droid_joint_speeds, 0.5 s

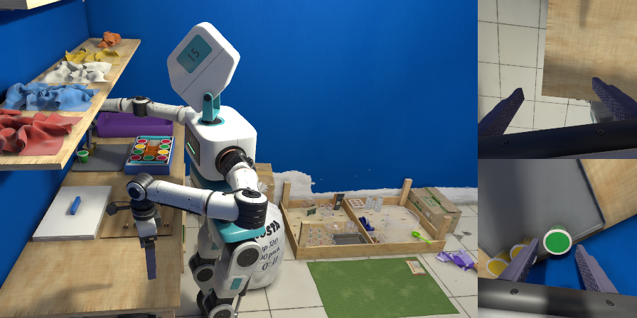R joints 89 50 -91 27 -94 78 -148, 563 -642 84, 12 -16 -98, 82 58 0, 69. L joints 131 72 -124 117 -77 90 -139, 380 350 162, 0 0 -100, 0 -100 0, 128. Torso joints 389. Base. Camera 462 1201 956, -35 -81 -47, -93 37 5

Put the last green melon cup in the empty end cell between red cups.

[-0.07, 0.00, 0.00, 0.01, 0.00, -0.07, 0.02, 0.49, 0.00, 0.00, 0.00, 0.00, 0.00, 0.00, 0.00, 0.00, 0.000, 0.000, 0.000, 0.000]
